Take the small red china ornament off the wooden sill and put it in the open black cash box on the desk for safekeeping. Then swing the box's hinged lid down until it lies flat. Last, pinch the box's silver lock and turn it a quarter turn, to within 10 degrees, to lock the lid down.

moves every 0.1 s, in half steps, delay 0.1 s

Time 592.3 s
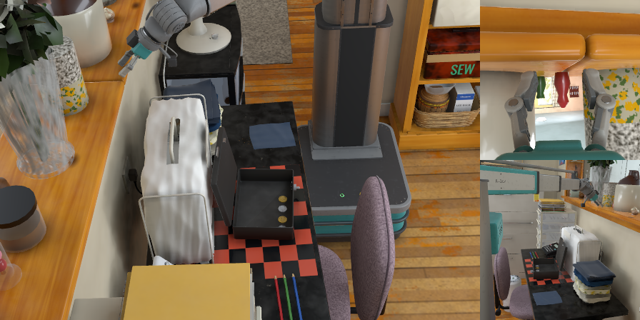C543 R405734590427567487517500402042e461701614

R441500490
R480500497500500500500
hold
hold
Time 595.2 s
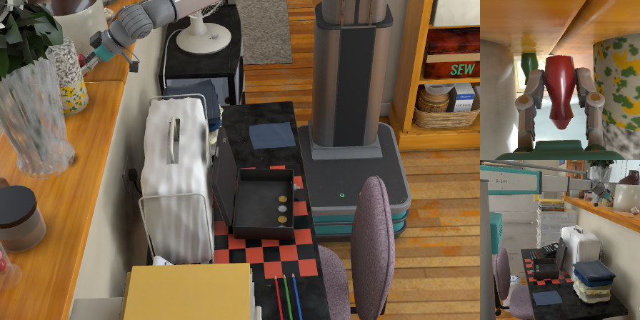C543 R387728587418555486516500401028e445701610

R593488515499500506500
R595494517504498503500
R597498515508496501500
R597500515514492502500
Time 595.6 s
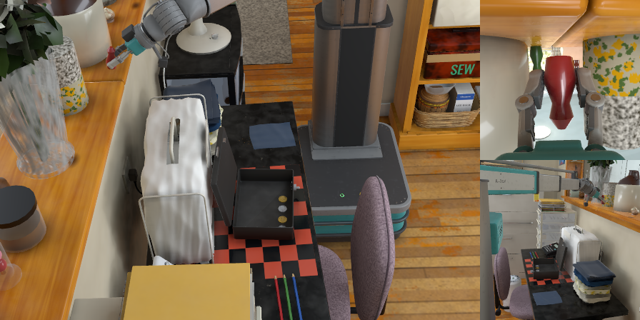C543 R407727590416552486518503402028e466701614

R589500514518488502500
R555500512514492502500
hold
hold
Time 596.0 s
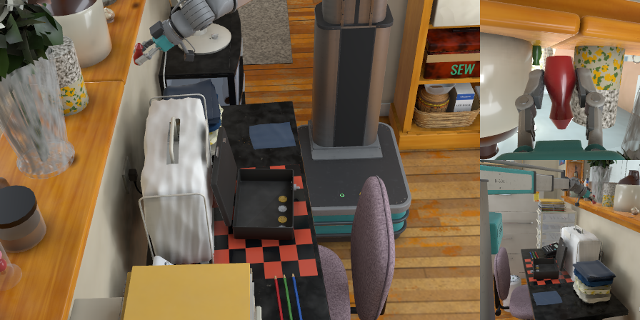C543 R420727592416552486523512403028e478701617

hold
R512502502514492500500
R524504505528484500500
R528506504532482500500
